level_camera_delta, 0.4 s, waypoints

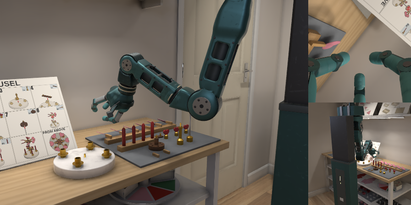R -191 218 981, -66 52 55, -43 -85 29, 36, tips 0 -27 152, 23 13 152, -23 13 152. Base. Camera 1162, 0 18 98, 100 0 0

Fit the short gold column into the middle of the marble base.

R554497518528447472501t500500500i501500500m500500500 B500500500
